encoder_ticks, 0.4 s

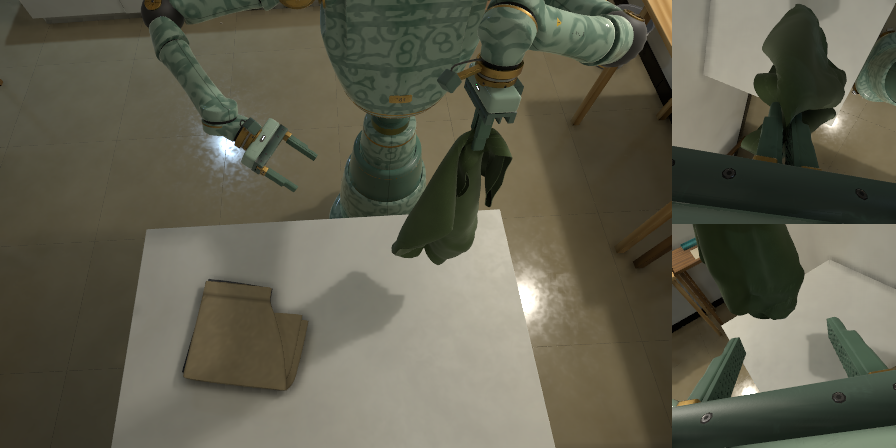R joints 23 84 -38 120 145 -34 -60, 409 -246 408, 42 80 -42, 89 -46 1, 81. L joints 102 22 -67 92 138 -139 37, 482 84 591, 27 -5 -96, -96 -10 -26, 5. Torso joints 479. Base. Camera 965 -146 1246, -45 -3 -89, 2 100 -4
2314,3000,1610,3414,3692,1663,1362,81,3203,2296,1286,3090,3623,470,2468,5,479,0,0,2048

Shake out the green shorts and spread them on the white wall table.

2293,2968,1604,3432,3674,1721,1322,78,3200,2305,1293,3098,3641,465,2276,0,479,0,0,2048
